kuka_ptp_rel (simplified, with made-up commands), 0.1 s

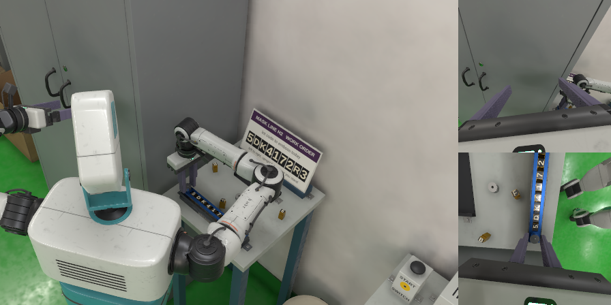R joints 86 21 -87 90 -93 92 -167, 473 -64 67, 0 0 -100, -83 56 0, 32. L joints 31 72 29 142 93 -82 -126, 392 257 404, 85 -38 -37, -26 -90 34, 128. Torso joints 359. Base. Camera -614 -406 1405, 68 13 -72, 24 -97 5

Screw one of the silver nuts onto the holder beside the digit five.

R: PTP_REL {A1 0.00, A2 0.01, A3 0.01, A4 -0.01, A5 0.01, A6 -0.01, A7 -0.17}
R: GRIP(0.0)
